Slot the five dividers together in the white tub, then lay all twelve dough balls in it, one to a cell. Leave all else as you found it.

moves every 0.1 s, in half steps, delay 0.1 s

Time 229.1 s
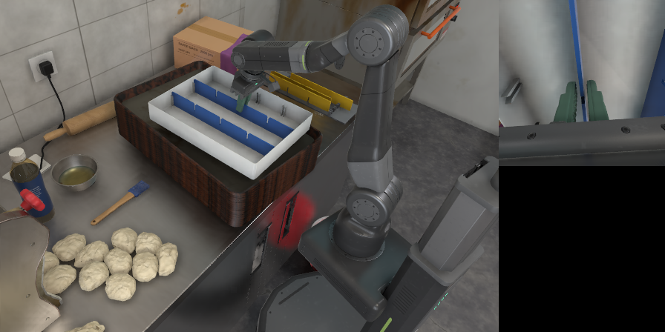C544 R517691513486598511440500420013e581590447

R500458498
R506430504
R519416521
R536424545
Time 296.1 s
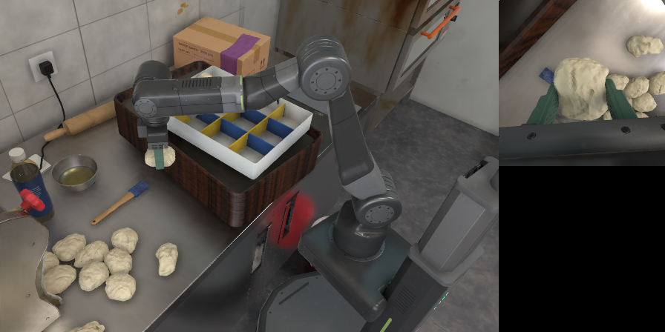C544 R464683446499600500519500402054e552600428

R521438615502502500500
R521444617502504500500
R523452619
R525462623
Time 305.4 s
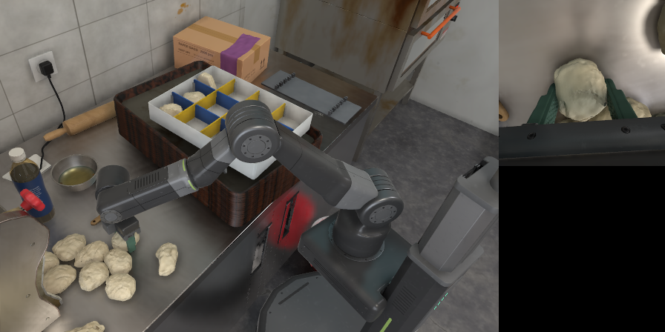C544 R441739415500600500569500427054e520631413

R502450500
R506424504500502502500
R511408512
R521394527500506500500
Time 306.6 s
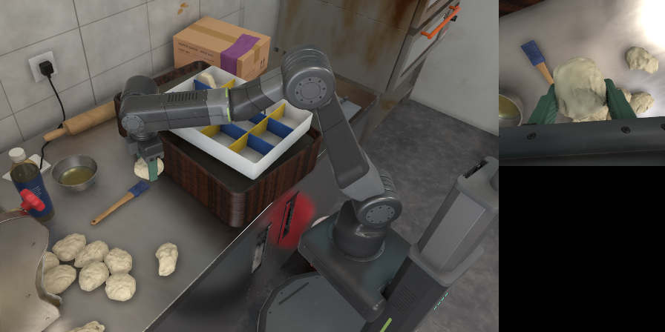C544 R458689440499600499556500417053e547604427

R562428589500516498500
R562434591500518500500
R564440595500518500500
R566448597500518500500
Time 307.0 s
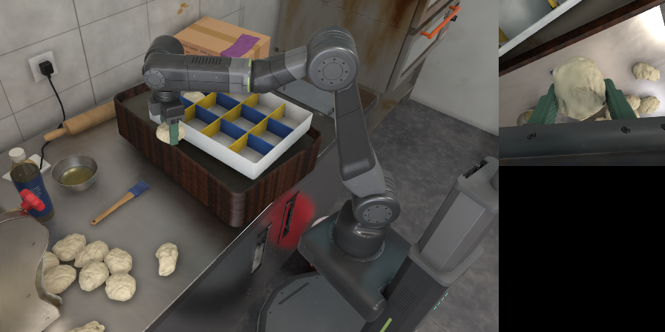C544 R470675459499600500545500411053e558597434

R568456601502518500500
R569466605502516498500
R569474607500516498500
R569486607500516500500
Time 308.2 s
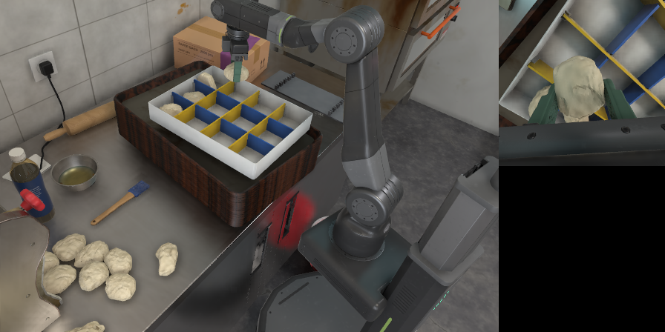C544 R511669526499600499515499401053e572595457

R510504510
hold
hold
hold
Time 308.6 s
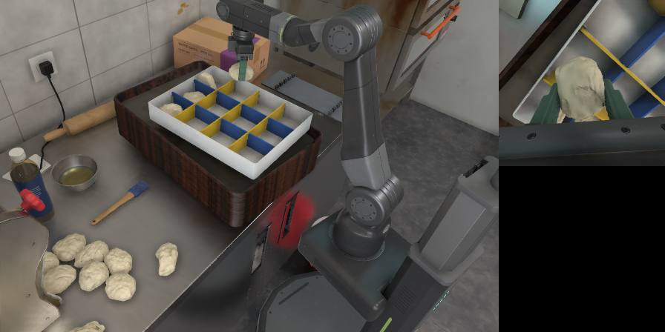C544 R514671531499600500514500401049e572596459

hold
R498526498
R494552498
R496564498
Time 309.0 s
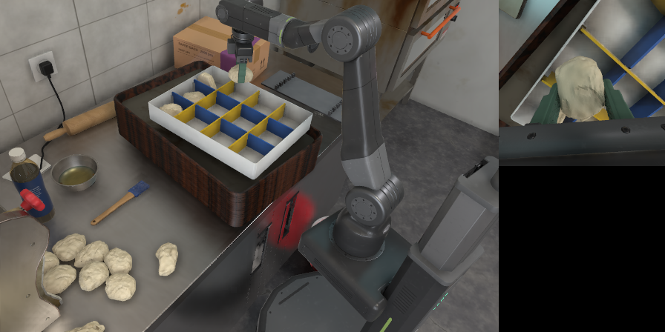C544 R514675531500600500514500401049e571596460

R500562498
R502562498
R502558498
R502546500
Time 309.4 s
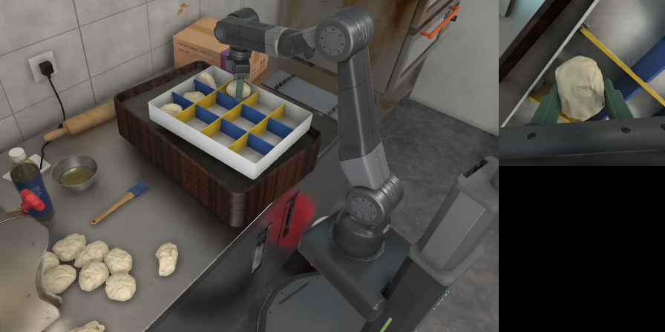C544 R513689531500600500514500401049e568598462

R502532500500500500513
R502516498
R502504498
hold
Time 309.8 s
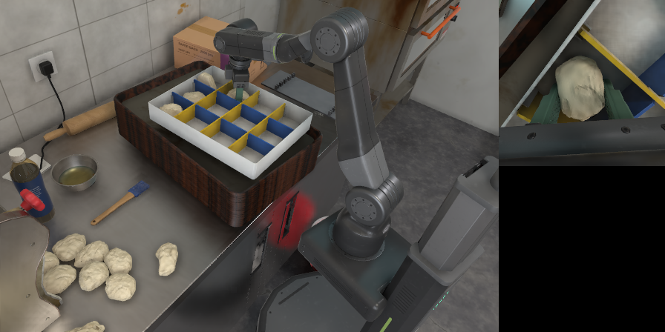C544 R513695531500600500514500401049e566600464

hold
hold
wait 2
R502460498
R500424494
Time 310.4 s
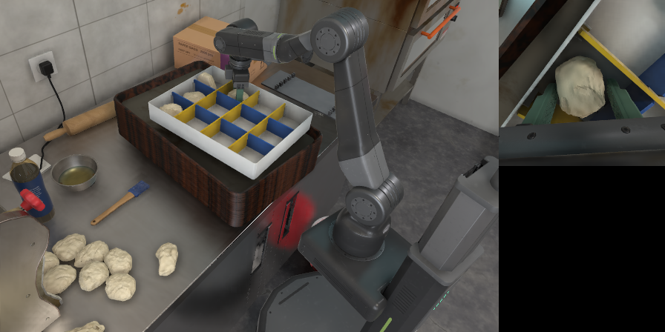C544 R513695531500600500514500401062e566600464

R493418470500498500500
R480438443500494500503
R466456411500484500500
R459470392500476500505
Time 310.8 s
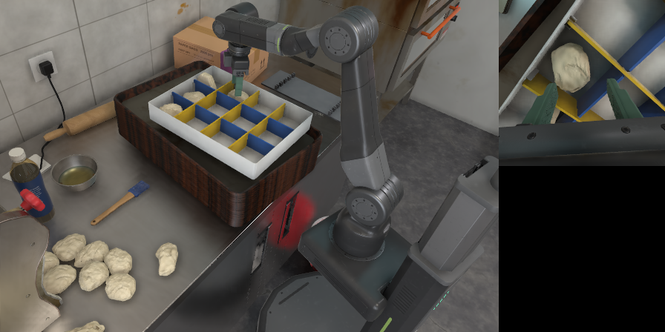C544 R511680525500600500516500401062e570596458

R457480380500470500500
R457486378500466500500
R457492378498462500500
R457498380498460500504
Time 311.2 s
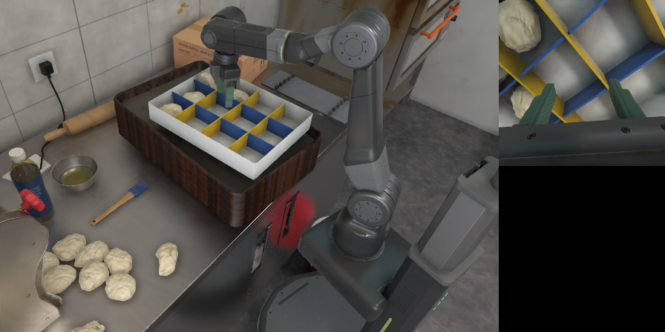C544 R503676504500600501533501406067e573592446

R459504380500456500500
R459512378500454500500
R459518380498454502500
R461526382498454500504
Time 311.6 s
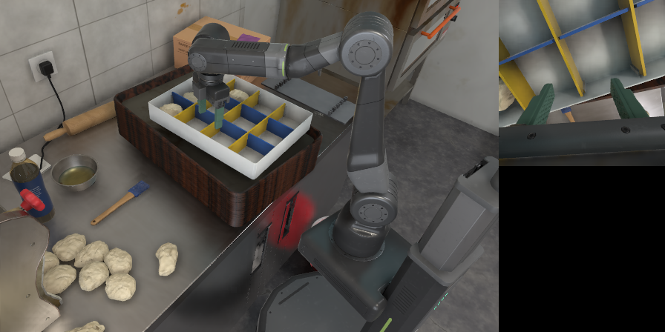C544 R493677475500600501564501423071e574591437

R463534383498452500500
R463540383498452500500
R465546385498454502500
R467552387500456502500
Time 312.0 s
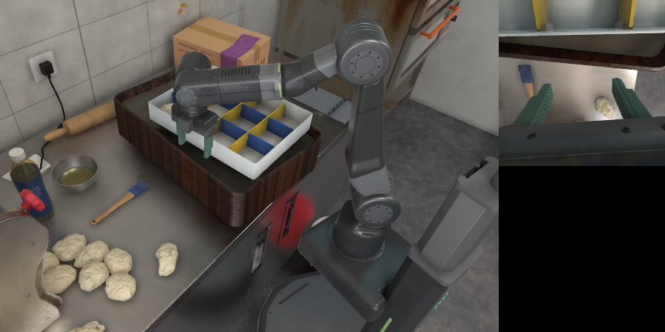C544 R485683449500600500586500449075e569592430

R467558391500458500500
R467562393498460500500
R470568397498464500500
R472572401498468502500
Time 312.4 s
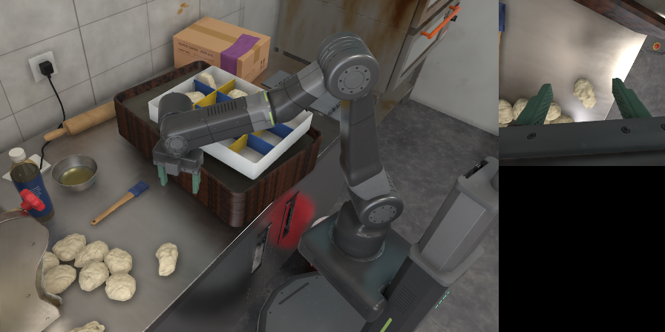C544 R477696426500600501598500479075e561596422

R474576411498472502500
R479578423500476502500
R486574447500486500500
R491562468
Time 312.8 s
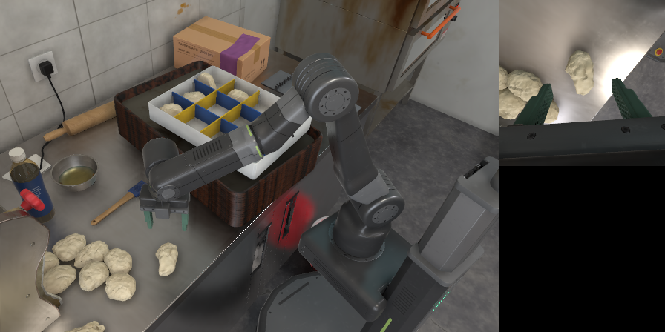C544 R472712406500600501600500500075e550603412

R495536488
hold
hold
R502498502
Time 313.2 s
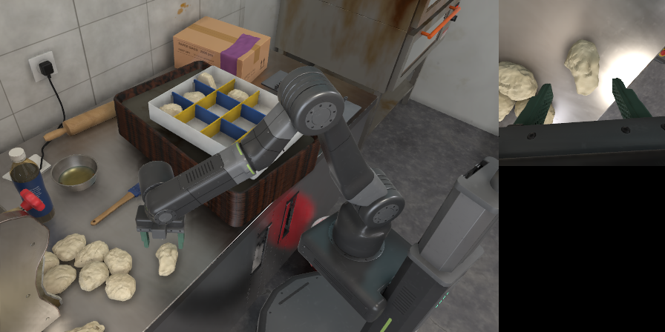C544 R471721402500600500600500502075e545607409

hold
hold
hold
R502500502
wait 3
R506528504500464500495
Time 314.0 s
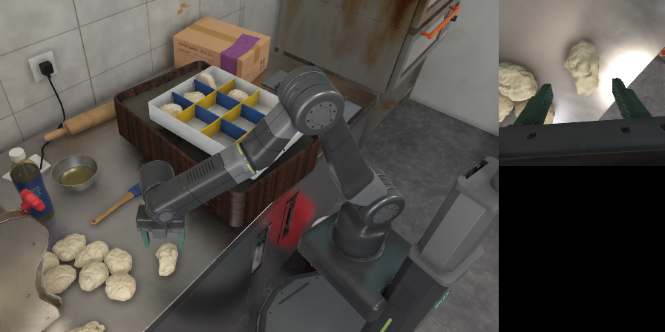C544 R471721402500600500600500502075e545607409

R512556505500434500500
R510566504500450500500
R504560502
R502552500
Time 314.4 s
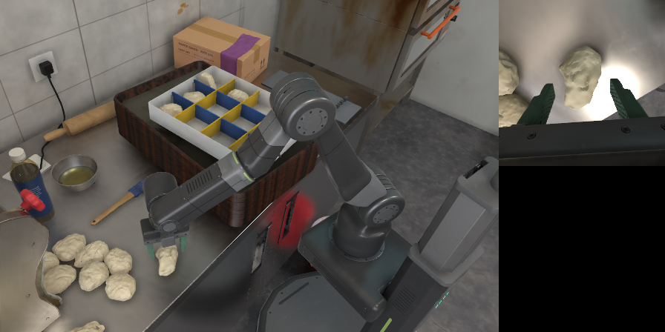C544 R472732403500600500594500533070e542610408

R500542500500500502476
R502524500
hold
hold
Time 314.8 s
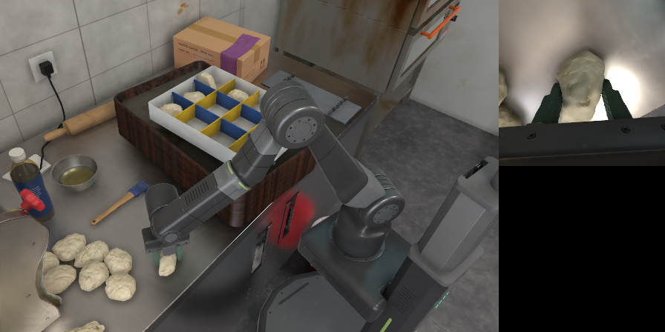C544 R472739402499600500594501533047e537614406

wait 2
R502480502498500498500
R502458502
R502432506500500498497
R503414512500500500496
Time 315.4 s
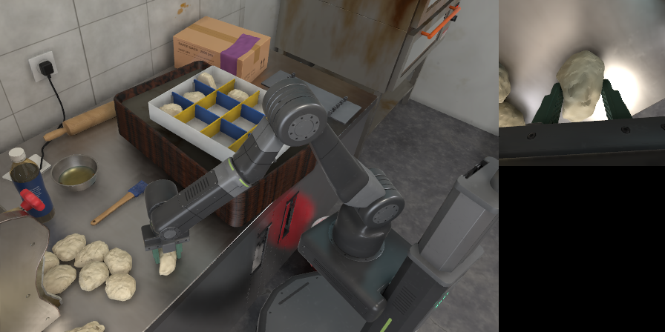C544 R472735403500600500594500533046e539612407

R501402532500502500509
R504400554500504500500
R505404572500504500497
R506408582500506500500
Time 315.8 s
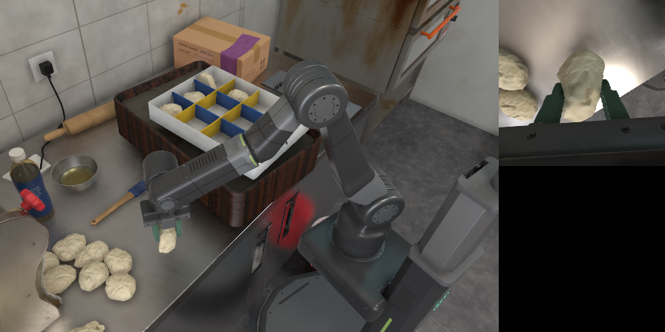C544 R472716409500600500595500532043e548604413

R506412586500508498500
R506414588500508498500
R506416588500506500500
R508418590502508500500
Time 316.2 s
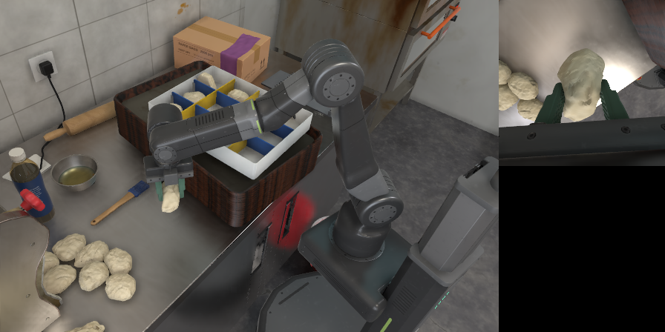C544 R473697427501600499596500527042e556598422

R510420594502508500500
R512424596500508500500
R514428597500508500500
R516434601502508500500
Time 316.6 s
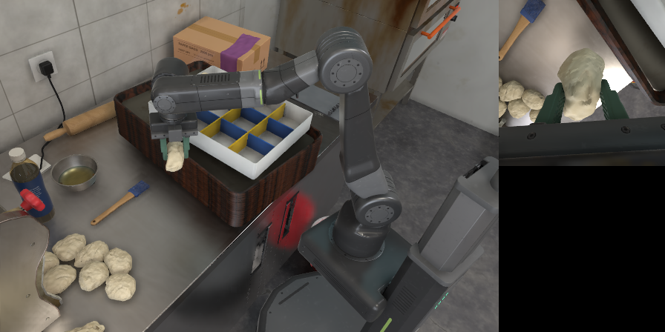C544 R474680447500600499598500522042e562596430

R521444607502508500500
R525456611500506500500
R527472613500506500497
R527488611502504500496
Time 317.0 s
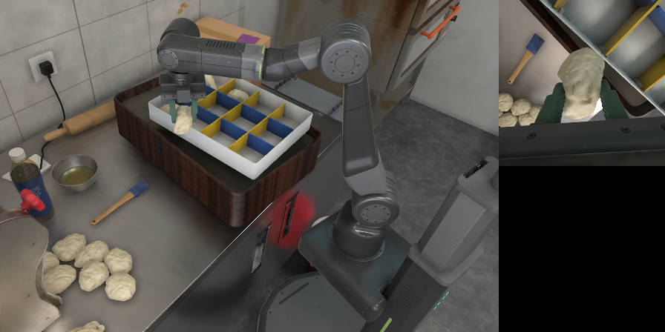C544 R478669469500600499599500517042e563595437

R524510591502502500509
R519526565500502500497
R511522534
R506508510502500500497
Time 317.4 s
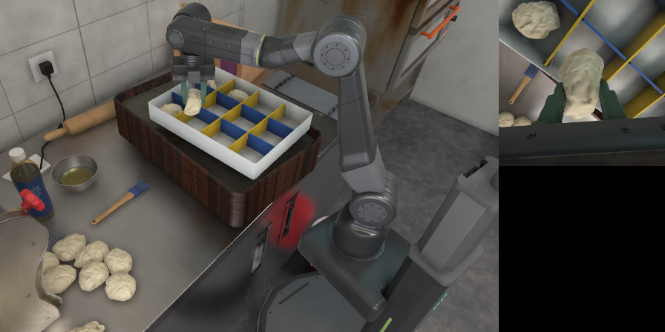C544 R482670489501600499599500514041e562597444

R504498500502500500497
R502496498
hold
R502498498500500500496
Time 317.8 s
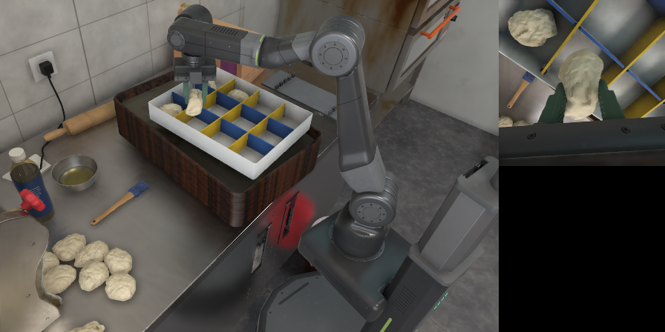C544 R483671490501600499599499514037e562597445

R502498500500500502497
R502498500500500502497
hold
hold
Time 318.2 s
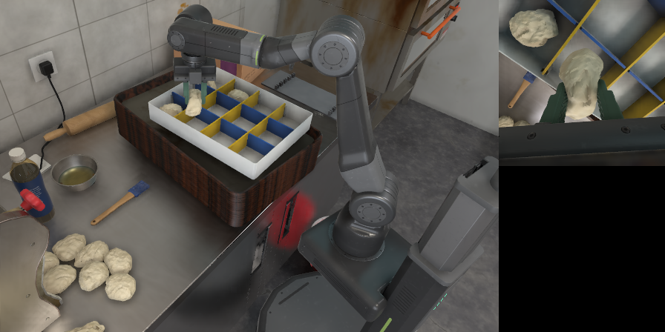C544 R483671490500600499599500514034e562597445

R504498498500500500496
R504498498500500500509
R504496496500500500497
hold
